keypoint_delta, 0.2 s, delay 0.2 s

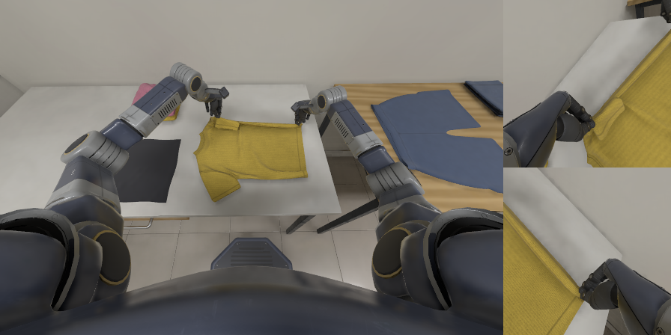R 213 561 560, 0 100 0, -21 0 98, 0, tips 15 42 124, 22 48 125, 6 50 126, -13 47 122, -27 49 109. L -145 508 546, -3 100 -8, -30 -9 -95, 0, tips 12 -47 122, 21 -46 124, 4 -54 127, -13 -47 121, -28 -49 110. Base. Head 0 60. Camera 1413, 0 87 50, 100 0 0

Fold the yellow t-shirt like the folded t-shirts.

R499502485502501496500501504t505535481i496481490m499489494l500500500 L504512473494495476494499476t507471484i498516491m501514492r500499501l500499500 E500499
